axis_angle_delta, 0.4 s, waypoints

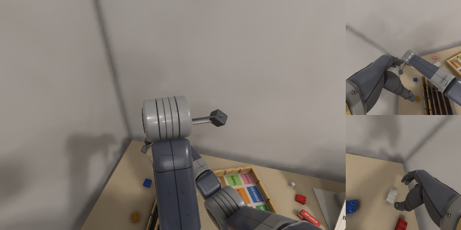R 639 0 86, 1 0 -100, 86 51 1, 64, tips 15 7 125, 24 86 125, 6 86 126, -10 40 66, -22 39 59. L 421 -50 383, 0 0 -100, -100 0 0, 96, tips 15 12 123, 21 -106 124, 4 -106 125, -13 -107 122, -28 -104 102. Base. Camera 115 -15 760, 75 -12 -65, -15 -99 0

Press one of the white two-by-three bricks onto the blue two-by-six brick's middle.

right position: 0.4 0.1 -0.2; rotation: 0.29 0.96 -0.01 0.2; gripper: 6.4; thumb: 0.0 0.0 0.0; index: 0.0 0.1 0.0; middle: 0.0 0.0 0.0; ring: 0.0 0.0 0.0; little: 0.0 0.0 0.0
left position: 0.5 0.2 -0.2; rotation: 0.04 0.94 0.35 0.3
base: 0.0 0.0 0.0
